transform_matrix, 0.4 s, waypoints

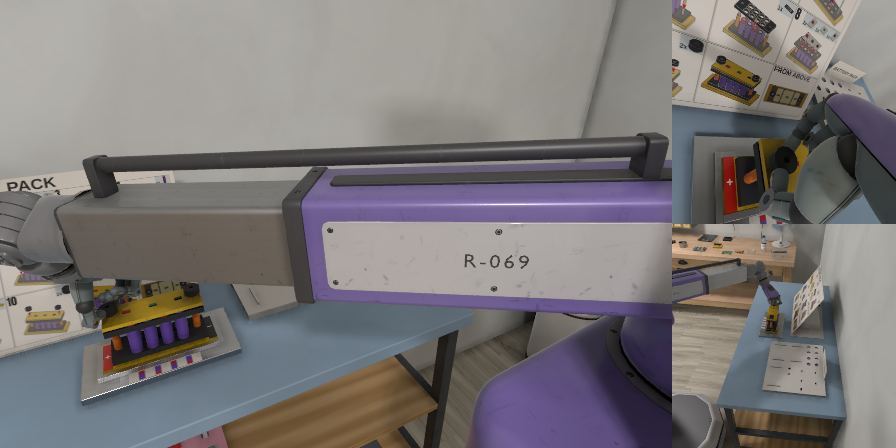R 604 458 924, 0 1 -100, 78 -62 -1, 3, tips 18 30 104, 19 64 105, 7 32 72, -8 28 67, -17 30 58. Base. Camera -10 409 1317, 79 -45 -42, -50 -87 0
matrix: 0.621 0.784 -0.004 0.604 0.784 -0.621 0.013 0.458 0.008 -0.011 -1.000 0.924; gripper: 0.003; thumb: 0.018 0.030 0.104; index: 0.019 0.064 0.105; middle: 0.007 0.032 0.072; ring: -0.008 0.028 0.067; little: -0.017 0.030 0.058
base: 0.000 0.000 0.000

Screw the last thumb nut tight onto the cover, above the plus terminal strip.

matrix: 0.998 0.055 0.000 0.602 0.055 -0.998 -0.003 0.461 0.000 0.003 -1.000 0.923; gripper: 0.000; thumb: 0.018 0.039 0.100; index: 0.021 0.052 0.099; middle: 0.007 0.033 0.070; ring: -0.008 0.028 0.064; little: -0.017 0.031 0.057
